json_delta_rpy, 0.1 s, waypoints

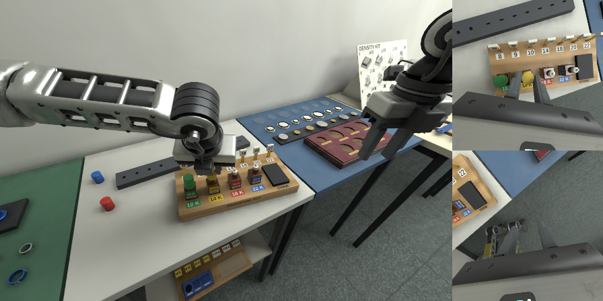R 400 -322 1002, 0 0 -100, 0 -100 0, 40. L 435 20 935, 41 -4 -91, -10 -100 0, 24. Base. Camera 126 -3 1240, 78 -3 -63, -4 -100 0

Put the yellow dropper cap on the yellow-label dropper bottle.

{"right": {"position": {"x": 0.3, "y": 0.6, "z": 0.5}}, "left": {"position": {"x": 0.1, "y": -0.4, "z": -5.3}, "rotation": {"roll": 0.1, "pitch": 0.0, "yaw": -0.3}, "grip": 0.19}, "base": {"forward": 0.7, "left": 0.1, "turn_left": 0.0}}
